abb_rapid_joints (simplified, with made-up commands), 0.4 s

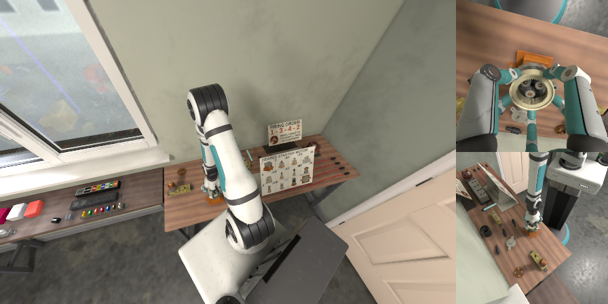R joints 14 42 133 2 5 -39, 394 -82 116, 0 0 -100, 92 39 0, 72, tips 0 -44 146, 41 -13 146, 25 36 147, -26 36 146, -42 -14 146. Torso joints 866. Base. Camera 1 136 1008, 49 -42 -76, -65 -76 0
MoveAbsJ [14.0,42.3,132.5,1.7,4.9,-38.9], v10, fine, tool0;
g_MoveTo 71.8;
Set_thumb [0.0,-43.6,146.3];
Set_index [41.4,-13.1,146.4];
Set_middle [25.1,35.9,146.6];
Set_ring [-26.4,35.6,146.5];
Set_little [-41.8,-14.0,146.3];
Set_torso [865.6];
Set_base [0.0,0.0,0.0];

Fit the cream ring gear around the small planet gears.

MoveAbsJ [14.0,44.0,131.9,2.1,3.9,-39.3], v30, fine, tool0;
g_MoveTo 57.1;
Set_thumb [0.0,-27.8,141.8];
Set_index [18.9,-5.7,138.5];
Set_middle [10.6,16.6,138.5];
Set_ring [-12.9,14.8,138.5];
Set_little [-19.8,-4.0,138.3];
Set_base [0.1,-0.1,0.0];
